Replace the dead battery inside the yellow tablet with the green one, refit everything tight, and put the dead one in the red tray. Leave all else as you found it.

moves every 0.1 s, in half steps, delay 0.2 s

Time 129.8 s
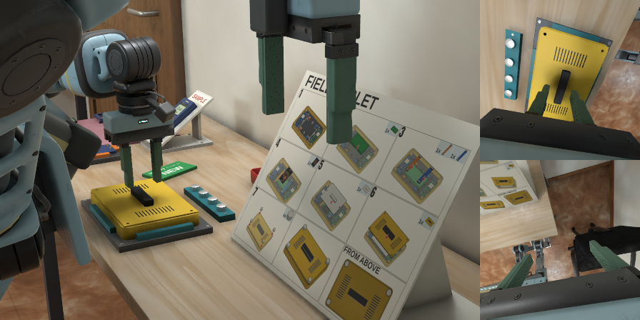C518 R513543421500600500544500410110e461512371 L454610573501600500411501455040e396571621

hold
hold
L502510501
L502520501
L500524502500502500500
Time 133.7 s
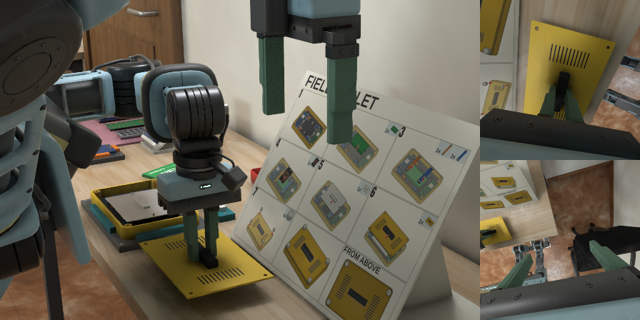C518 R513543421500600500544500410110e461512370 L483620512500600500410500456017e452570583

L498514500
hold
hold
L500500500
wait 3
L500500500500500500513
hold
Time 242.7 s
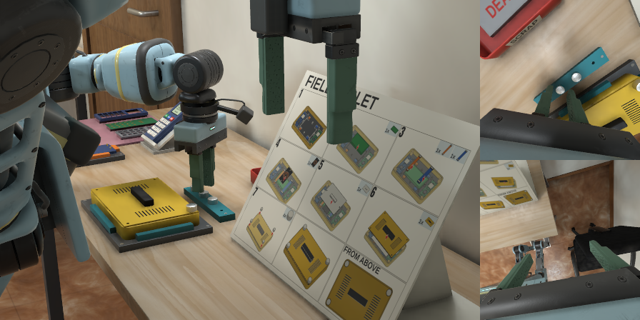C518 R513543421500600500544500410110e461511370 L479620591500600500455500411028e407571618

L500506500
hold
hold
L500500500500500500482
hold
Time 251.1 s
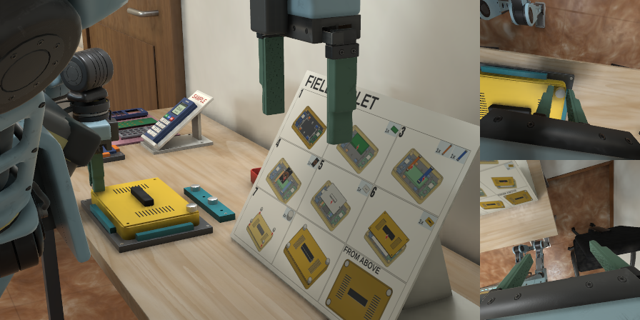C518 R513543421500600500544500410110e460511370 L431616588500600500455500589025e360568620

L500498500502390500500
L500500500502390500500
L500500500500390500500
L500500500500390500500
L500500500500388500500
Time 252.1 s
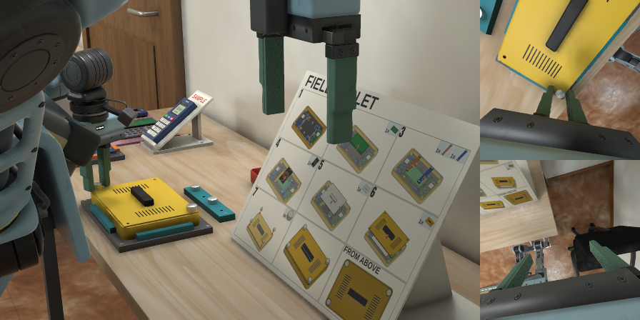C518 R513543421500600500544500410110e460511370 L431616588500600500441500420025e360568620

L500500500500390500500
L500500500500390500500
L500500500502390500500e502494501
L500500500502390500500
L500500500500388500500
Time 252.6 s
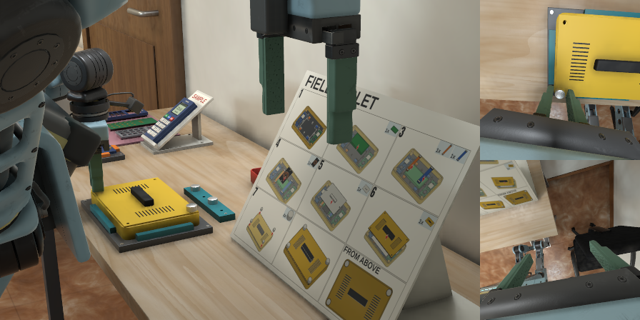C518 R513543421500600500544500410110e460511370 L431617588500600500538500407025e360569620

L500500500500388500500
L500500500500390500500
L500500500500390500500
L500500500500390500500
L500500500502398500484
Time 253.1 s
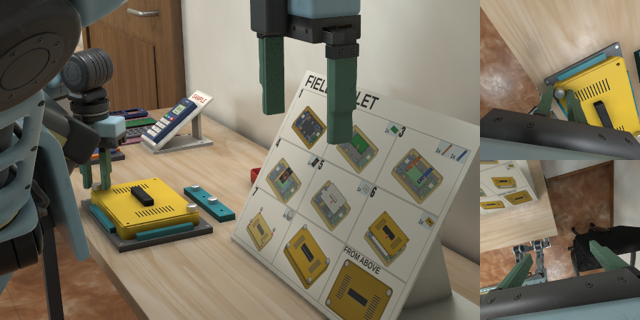C518 R513543421500600500544500410110e460511370 L431616588500600500599500484025e361568620

L500500500502436500500
L500500500500476500500
hold
hold
hold
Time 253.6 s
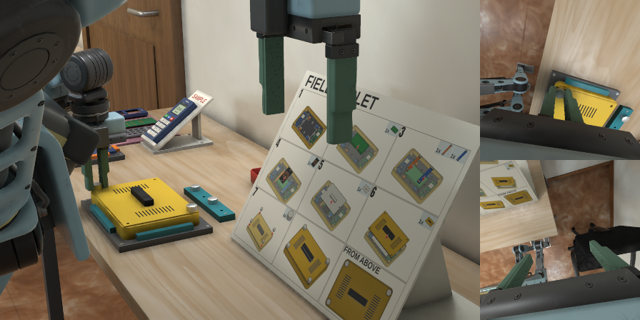C518 R513543421500600500544500410110e460511370 L431617588500600500586500552016e361569620

L502500500500546500500
L502500500500592500500
L500500500498610500500
L500500500498610500500
L500500500498610500500
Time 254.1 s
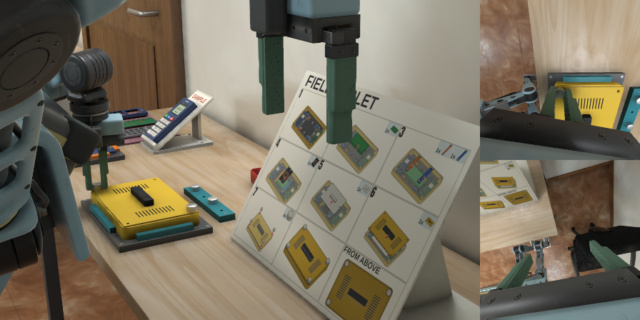C518 R513543421500600500544500410110e460511370 L431617588500600500599500512016e361569620

L500500500498610500500
L500500500498612500500
L500500500500610500500
L500500500500610500500
L500500500500610500500e500494502
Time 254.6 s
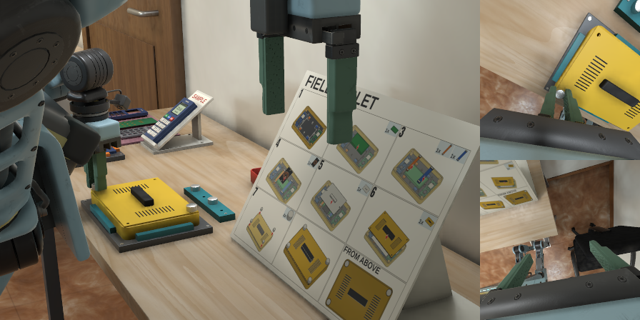C518 R513543421500600500544500410110e460511370 L431617588500600500562500421016e361569620

L500500500500612500500
L500500500498612500500
L500500500498610500500
L500500500500610500500
L500500500500610500500
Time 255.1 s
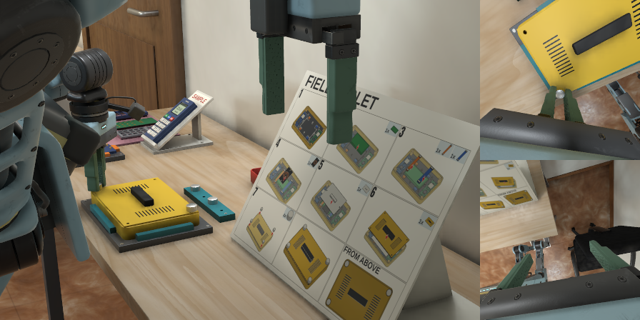C518 R513543421500600500544500410110e460511370 L431617588500600500465500406016e360569620

L500500500500610500500
L500500500500610500500
L500500500500610502500
L500500500500610502500
L500500500498610500500e500496500
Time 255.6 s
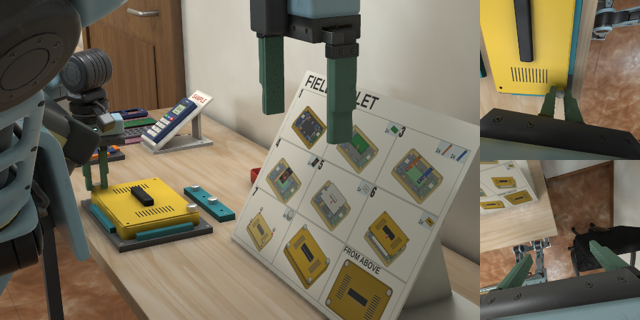C518 R513543421500600500544500410110e460511370 L431617588500600500402500481016e360570620

L500500500498610500500
L500500500500612500500
L500498500500612500500
L502498500500610500500
L502498500500610500500
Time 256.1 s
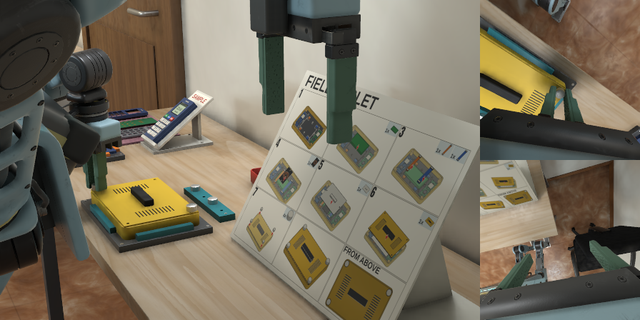C518 R513543421500600500544500410110e460511370 L431617588500600500441500580016e360569620

L502498500498604500510
L502498500500566500509
L500500500
hold
L498500500500492502500
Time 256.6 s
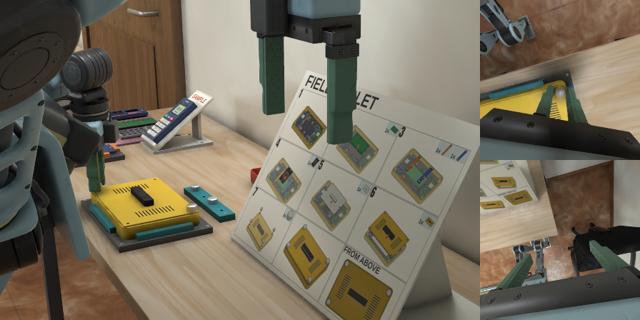C518 R513543421500600500544500410110e460511370 L431616588501600500506500600025e361570620

L500500500500454500500e500494502
L500500500500414500500
L500500500500394500500
L500500500500390500500
L500500500502390500500
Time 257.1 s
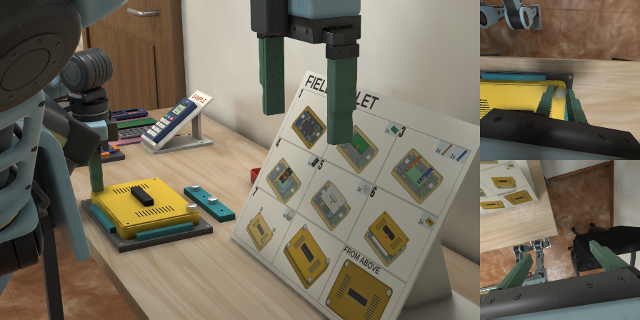C518 R513543421500600500544500410110e460511370 L431616588500600500464500593025e361569620

L500500500502390500500
L500500500500390500500
L500500500500390500500
L500500500500388500500e499492502
L500500500502390500500
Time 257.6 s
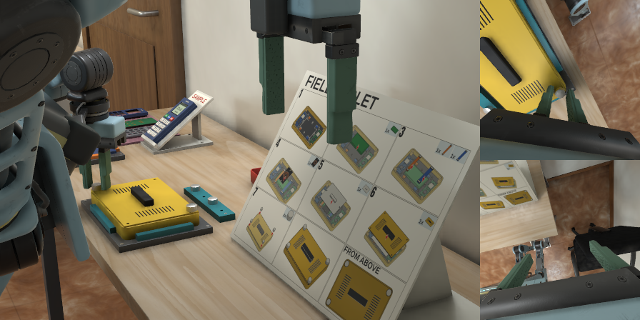C518 R513543421500600500544500410110e460511370 L431616588500600500400500508025e361570620

L500500502502390500500
L500502500500390500500
L500500500500390500500
L500500500500390500500
L500500500502390500500
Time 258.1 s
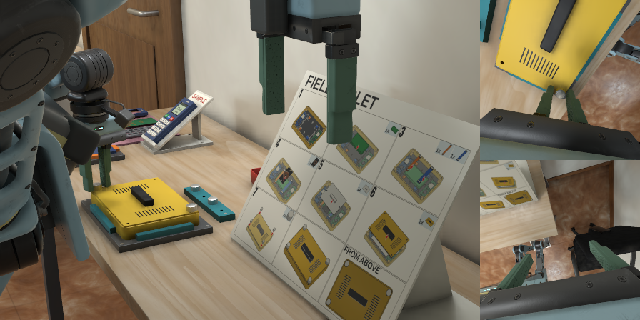C518 R513543421500600500544500410110e460511370 L431617588500600500441500419025e361569620

L500500500502390500500
L500500500500390500500
L500500500500388500500
L500500500500390500500
L500500500502390500500e499494502
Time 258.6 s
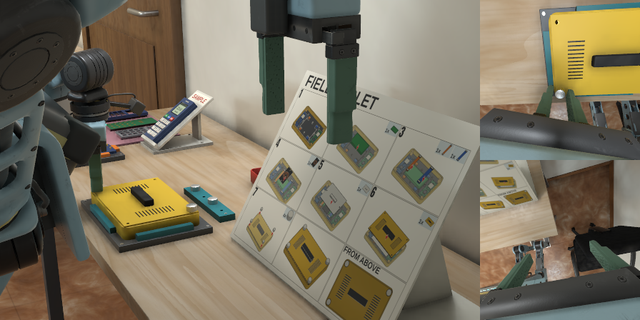C518 R513543421500600500544500410110e460511370 L431617588500600500528500404025e361569620

L500500500502390500500
L500498500501390498500
L500500498500390498500
L500500500500396500500
L500500500500434500500
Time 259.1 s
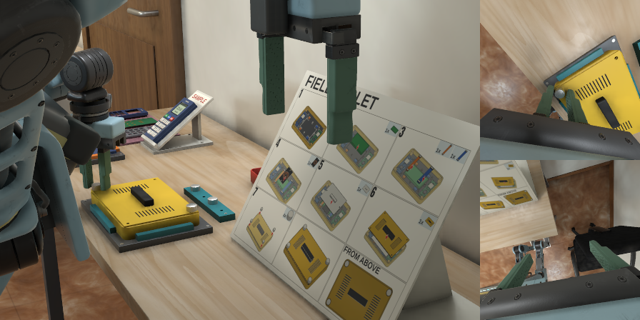C518 R513543421500600500544500410110e460511370 L431616588500600500597500474025e361569620

L500500500500476500500
hold
L500500500500500500484
hold
hold
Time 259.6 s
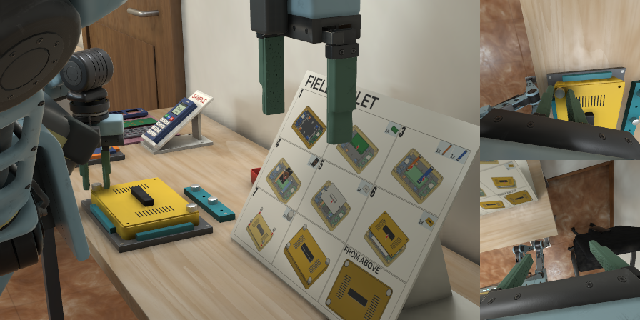C518 R513543421500600500544500410110e460511370 L431616588500600500599500514025e361569620

hold
L500500500500508500500
L500500500500546500500
L500500500500586500500
L500500500500606500500
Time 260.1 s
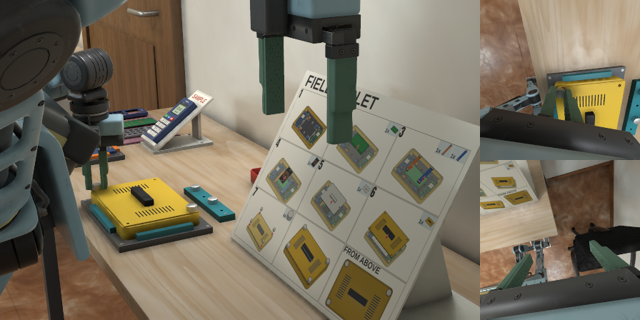C518 R513543421500600500544500410110e460511370 L431616588500600500600500500016e361569620

L500500500498610500500
L500500500498610500500e500492502
L500500500498610500500
L500500500500610500500
L500500500500612500500
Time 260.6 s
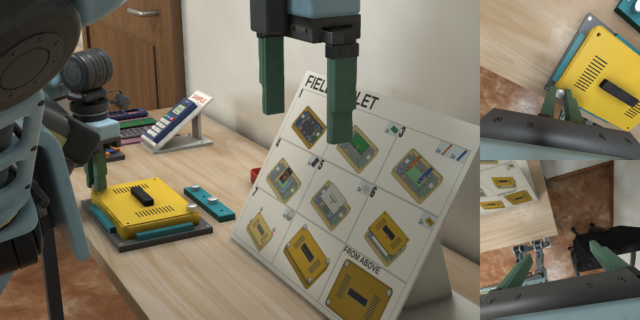C518 R513543421500600500544500410110e460511370 L431617588500600500562500422016e361569620

L500500500500612500500
L500500500500610500500
L500500500500610500500
L500500500499610502500
L500500500499610502500
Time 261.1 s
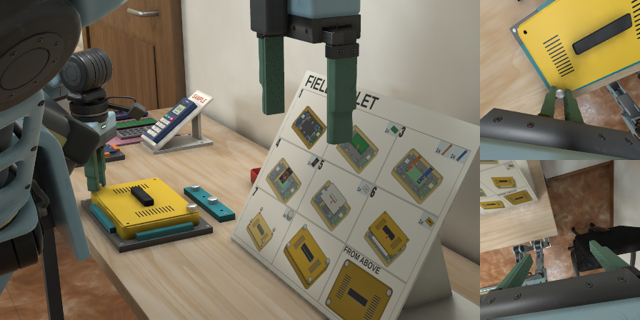C518 R513543421500600500544500410110e460511370 L431617588500600500465500406016e360569620

L500500500500610500500
L500500500500610500500
L500500500498610500500
L500500500498610500500e500492502
L500500500500610500500
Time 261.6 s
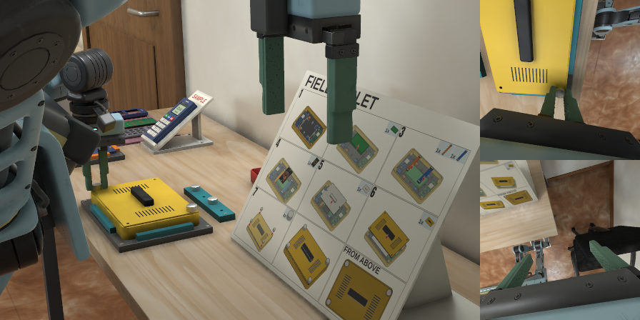C518 R513543421500600500544500410110e460511370 L431617588500600500402500481016e361570620

L500500500500610500500
L500500500498612500500
L500500500498610500500
L500500500500610500500
L502500500500610500500
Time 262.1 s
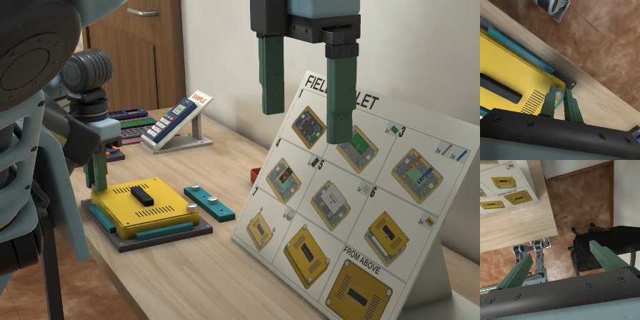C518 R513543421500600500544500410110e460511370 L431617588500600500433500574016e360569620

L502500500500604500510
L500500500500566500509
hold
L500500500
hold
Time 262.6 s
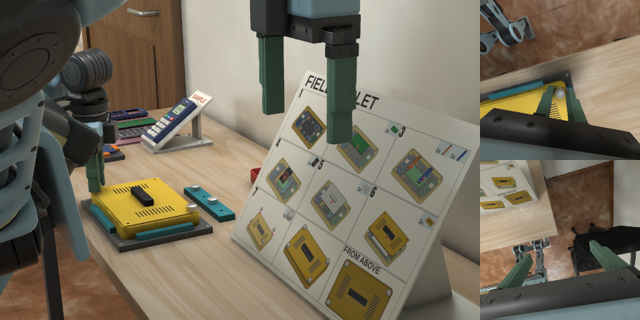C518 R513543421500600500544500410110e460511370 L431617588500600500506500600025e361569620

hold
L500500500500454500500
L500500500500410500500
L500500500500392500500
L500500500500390500500
L500500500500390500500e500492502
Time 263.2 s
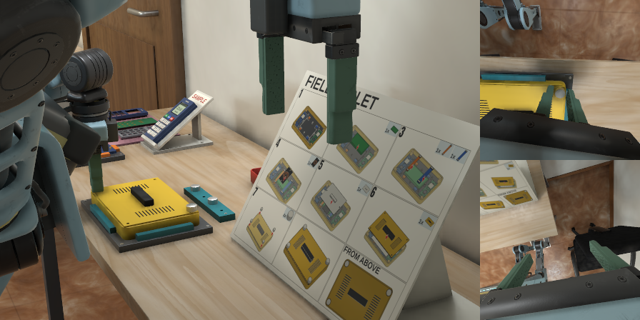C518 R513543421500600500544500410110e460511370 L431617588500600500465500594025e361570620

L500500500502390500500
L500498500502390500500
L500500500500390500500
L500500502500388500500
L500500500500388500500
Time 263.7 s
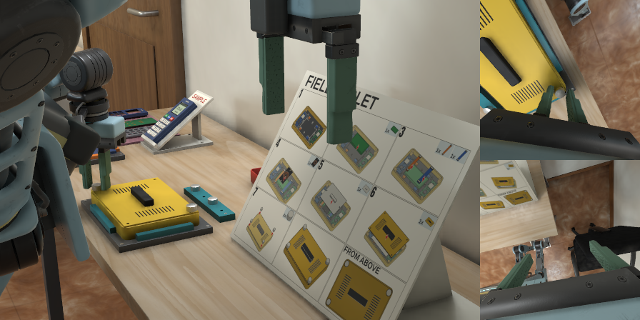C518 R513543421500600500544500410110e460511370 L431616588500600500402500519025e361569620

L500500500502390500500
L500500500502390500500
L500500500500390500500
L500500500500390500500
L500500500500390500500
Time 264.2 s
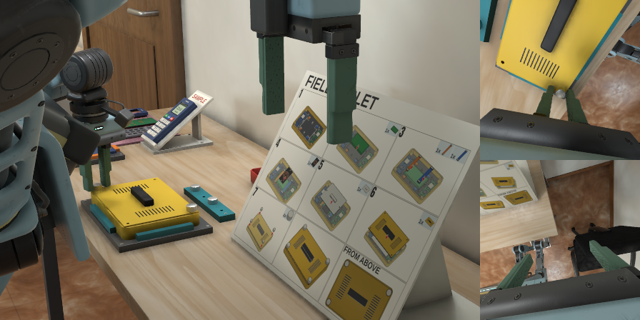C518 R513543421500600500544500410110e460511370 L431616588500600500433500426025e361569620

L500500500500390500500e500492502
L500500500500390500500
L500500500502390500500
L500502498500390500500
L500500500500390500500
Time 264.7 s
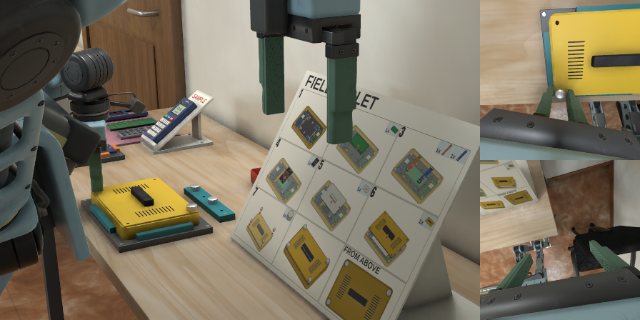C518 R513543421500600500544500410110e460511370 L431617588500600500538500407025e361569620

L500500500500388500500
L500500500502390500500
L500500500502390500500
L500500500500398500500
L500500500500434500500
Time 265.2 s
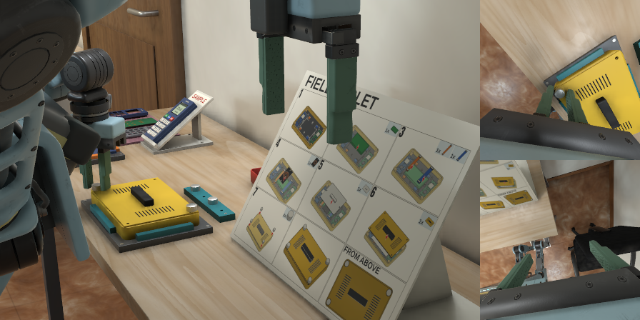C518 R513543421500600500544500410110e460511370 L431617588500600500597500474025e361569620

hold
hold
L500500500500500500484
hold
hold
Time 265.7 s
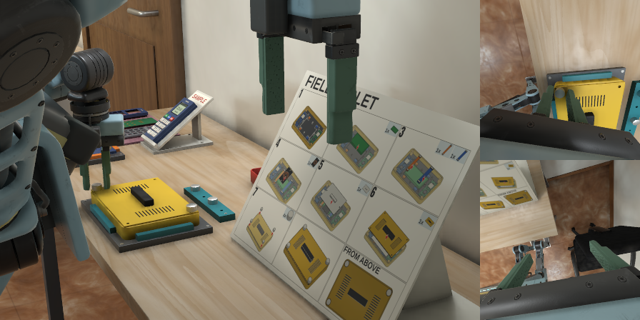C518 R513543421500600500544500410110e460511370 L431617588500600500599500513025e361569620

hold
L500500500500508500500
L500500500500546500500
L500500500500586500500
L500500500500606500500e500492502
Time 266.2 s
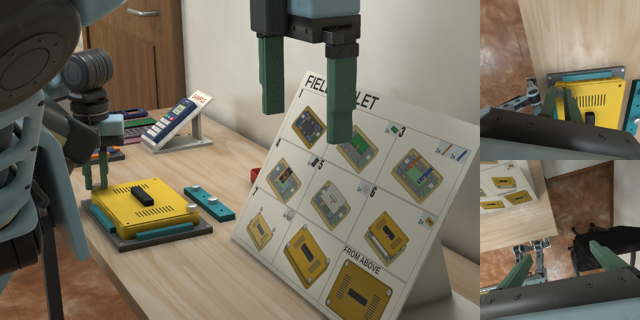C518 R513543421500600500544500410110e460511370 L431617588500600500600500507016e361569620

L500500500498610500500
L500500500498610500500
L500500500498610500500
L500500500500612500500
L500500500500612500500
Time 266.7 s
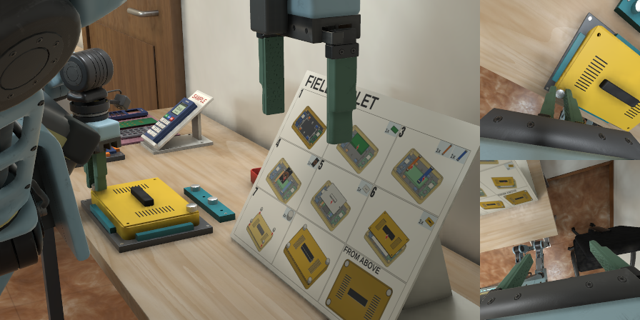C518 R513543421500600500544500410110e460511370 L431617588500600500562500422016e361569620

L500500500500610500500
L500500500500610500500
L500500500498610500500
L500500500498610500500
L500500500500610500500
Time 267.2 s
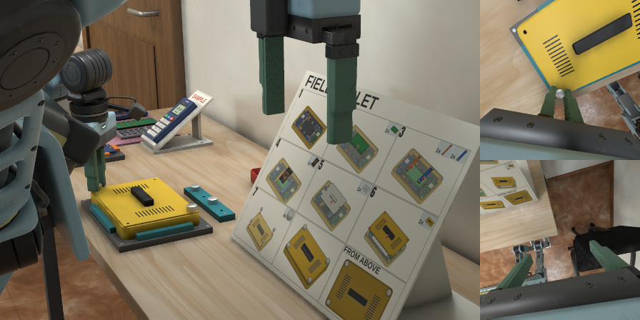C518 R513543421500600500544500410110e460511370 L431617588500600500465500406016e360569620

L500500500500610500500
L500500500500610500500e502494501
L500500500500612500500
L500500500500612500500
L500498500500610500500
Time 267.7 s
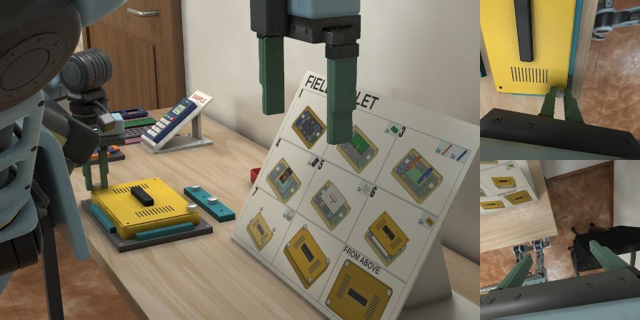C518 R513543421500600500544500410110e460511370 L431617588500600500400500491016e360569620

L500498500498610500500
L500498500499610502500
L500498500500610500500
L500500500500612500500
L500500500500612500500
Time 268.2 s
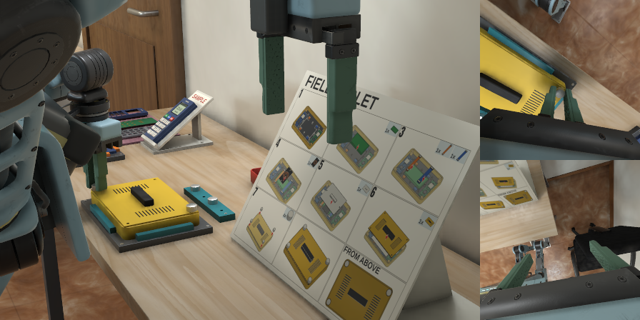C518 R513543421500600500544500410110e460511370 L431617588500600500432500573016e361569620

L500500500500604500500
L500500500500566500500e500492502
L500500500500526500500
hold
hold
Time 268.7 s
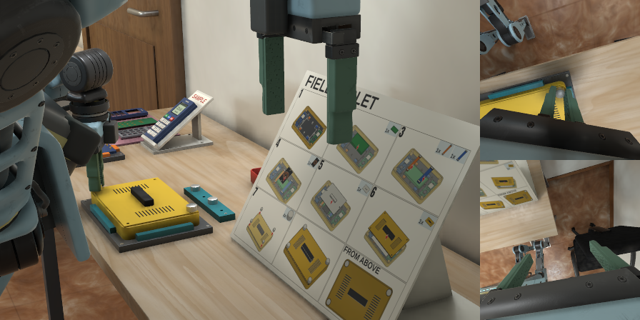C518 R513543421500600500544500410110e460511370 L431617588500600500505500600016e361569620

L500500500500500500512
hold
hold
hold
L500496500500498500500
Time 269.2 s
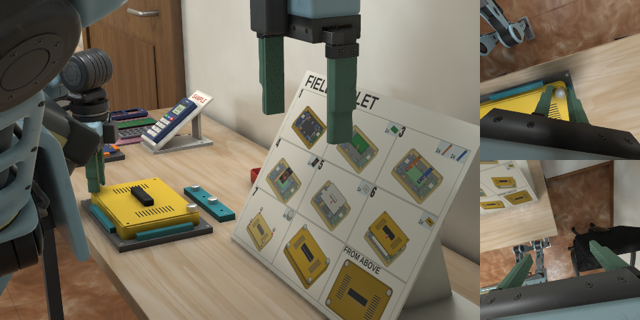C518 R513543421500600500544500410110e460511370 L431617588500600500506500600028e360569620

L502484501500488500500
L509472502500472500500
L524470507500440500500
L540476511500412500500
L553486514500400500500
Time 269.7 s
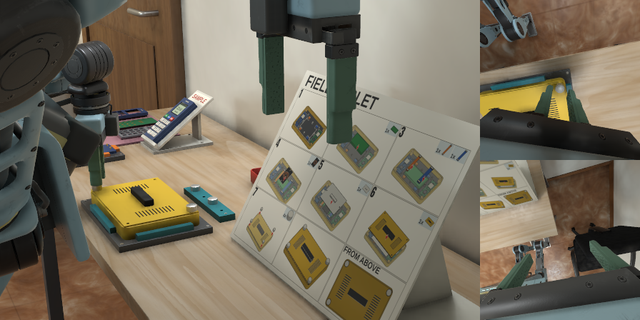C518 R513543421500600500544500410110e460511370 L432612588500600500491500600028e361568620

L560494517502398500500
L562498518502398500500
L562498518500398500500e557500505
L562500518500398500500e554492501
L564500518502398500500
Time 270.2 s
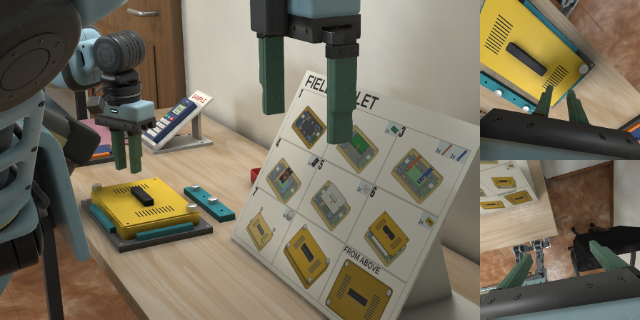C518 R513543421500600500544500410110e460511370 L447610592500600500415500552028e375569622

L564500518502398500500
L562502518502398500500
L562502518502398500500
L561506516501396498500e550498494
L553514514501398498500e540498495
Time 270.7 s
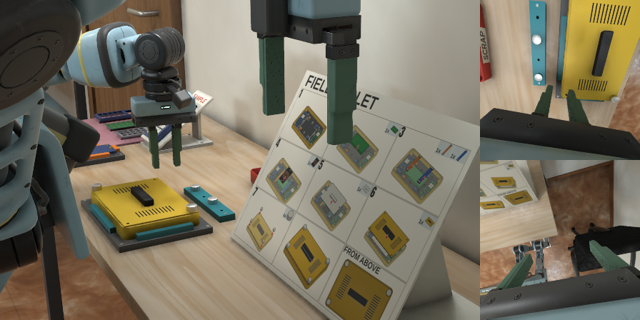C518 R513543421500600500544500410110e460511370 L464610597499600500408500462028e390569622

L542520511500404500500e532504494
L526528506500432500500
L511532503500464500500
L502522501
hold
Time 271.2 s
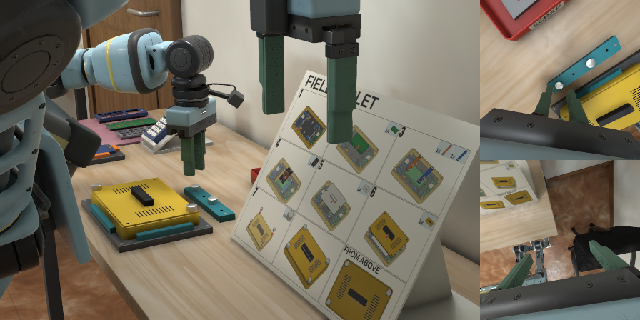C518 R513543421500600500544500410110e460511370 L475615600499600500462500408028e401570620

L500500500501500498500
hold
L498500500500500500500
L498502500
L500510500
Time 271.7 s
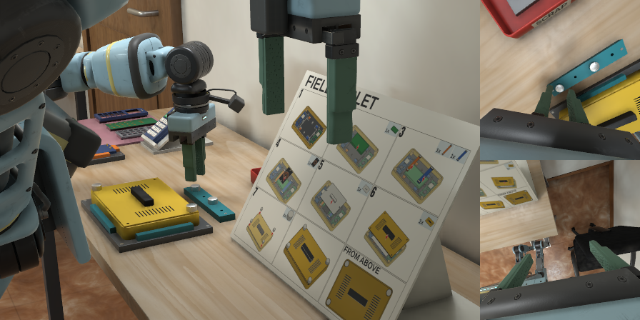C518 R513543421500600500544500410110e460511370 L475617600500600500465500406028e401571620

L500518502
L499520502
L499520502
L500516500
L500514498
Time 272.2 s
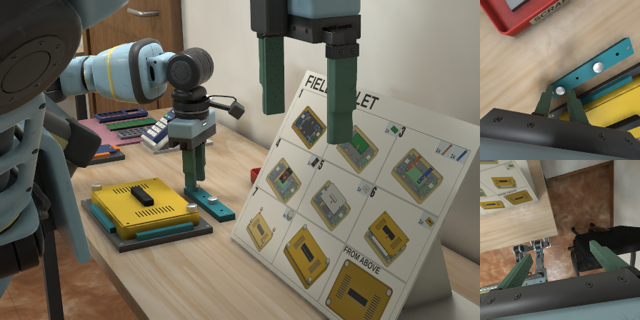C518 R513543421500600500544500410110e460511370 L475620600500600500465500406028e400572620

hold
L500502500
hold
L500500500500500500481
L500500500
hold
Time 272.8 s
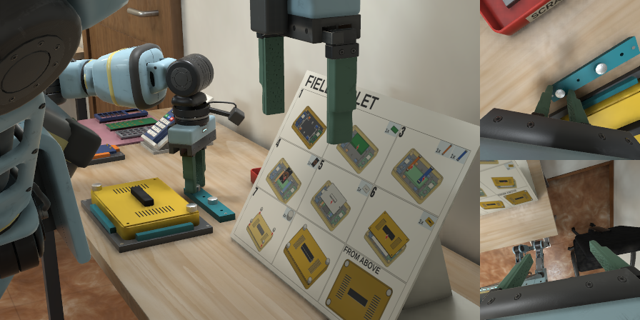C518 R513543421500600500544500410110e460511370 L475623600500600500465500406028e400573620

hold
hold
hold
L500488500
L500474500
L500450500
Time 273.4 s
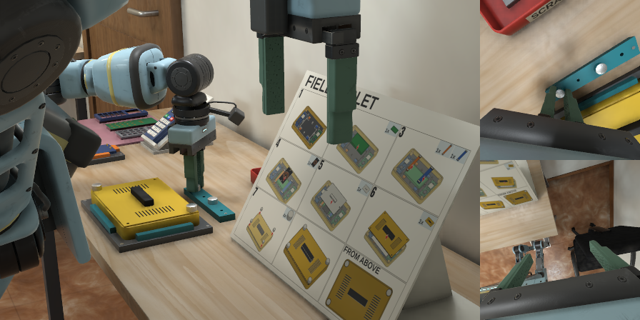C518 R513543421500600500544500410110e460511370 L475623600500600500465500406016e400573620

L500434500500496500500
L500442500500478500500
L496462501500454500500e500482500
L490480500500424500500e492484500
L484486500500404500500e484490502
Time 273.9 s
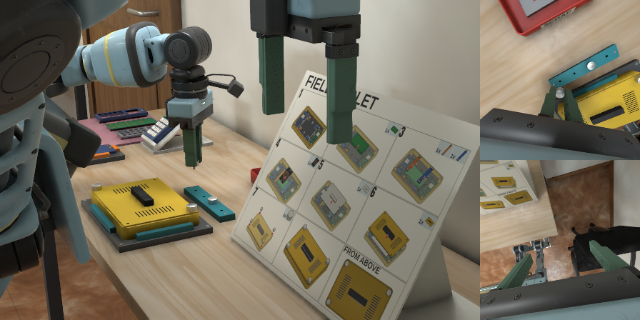C518 R513543421500600500544500410110e460511370 L475609600500600500475500403016e401569620

L475492500500396500500e479498505
L469496499500394500500e473502507
L467494500500394500500e468494506
L465496498500394500500
L462502497500394500500
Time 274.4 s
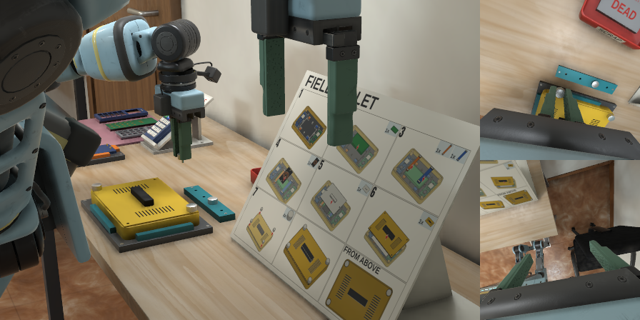C518 R513543421500600500544500410110e461511370 L469606600500600500561500420016e396567621

L465502498500392500500
L469504499500392500500
L471506499500394500500e471494501
L475508500500394500500
L482510500500398500500
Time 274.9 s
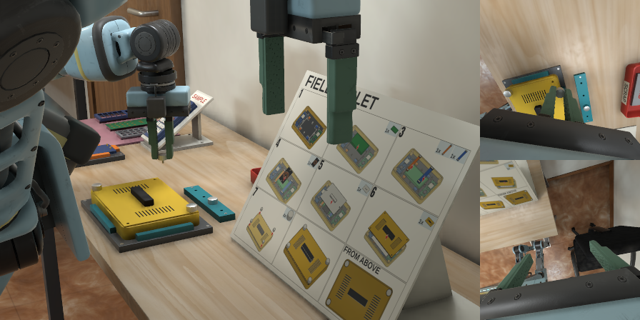C518 R513543421500600500544500410110e460511370 L459607600500600500599500517016e386567622

L490518500500418500500
L496516499500446500500
L498512499500472500500
hold
hold
